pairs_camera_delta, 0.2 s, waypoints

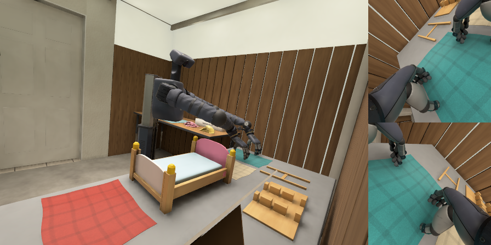R 393 235 1172, -12 98 15, 84 18 -51, 60, tips 15 10 124, 21 84 126, 4 84 125, -12 85 122, -28 87 109. L 530 232 1304, -12 98 16, -47 -19 86, 60, tips 15 -10 125, 21 -84 126, 4 -84 125, -13 -85 122, -27 -87 109. Base. Camera 390, 13 -98 -16

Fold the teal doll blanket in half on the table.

R: position x=-1 y=+6 z=+1 rotation rx=-0.5 ry=+0.0 rz=-0.4 grip=+1 thumb thumb_x=+0 thumb_y=+0 thumb_z=+0 index index_x=+0 index_y=+0 index_z=+0 middle middle_x=+0 middle_y=+0 middle_z=+0 ring ring_x=+0 ring_y=+0 ring_z=+0 little little_x=+0 little_y=+1 little_z=+0 | L: position x=-1 y=+6 z=+1 rotation rx=-0.6 ry=-0.1 rz=-0.2 thumb thumb_x=+0 thumb_y=+0 thumb_z=+0 index index_x=+0 index_y=+0 index_z=+0 middle middle_x=+0 middle_y=+0 middle_z=+0 ring ring_x=+0 ring_y=+0 ring_z=+0 | base forward=+0 left=+0 turn_left=+0.0
